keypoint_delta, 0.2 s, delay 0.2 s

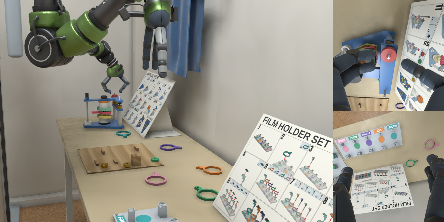R -22 79 816, -1 100 0, -21 0 98, 126, tips 0 -75 146, 12 74 147, -12 74 147. L -260 324 1862, -1 100 1, 94 0 34, 41, tips 0 30 129, 12 -28 130, -12 -29 130. Base. Camera 481, 1 22 98, 100 -3 0

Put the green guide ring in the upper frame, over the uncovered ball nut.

R500500500t500500500i500500500m500500500 L531482422497500496503500505t500500500i500500500m500500500 B500500500
